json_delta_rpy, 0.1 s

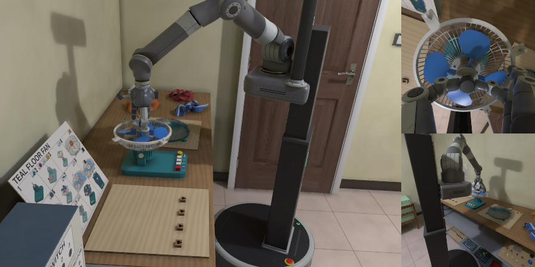R 513 425 201, 3 -5 -100, 60 -80 6, 25, tips 0 -27 157, 30 95 177, 0 21 159, -30 94 176. Base. Camera -201 1603 805, 32 -85 -42, -92 -38 6

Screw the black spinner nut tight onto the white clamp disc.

{"arm": {"position": {"x": -0.4, "y": -0.5, "z": -0.2}, "rotation": {"roll": -0.2, "pitch": 0.3, "yaw": -12.1}, "grip": 0.07}}
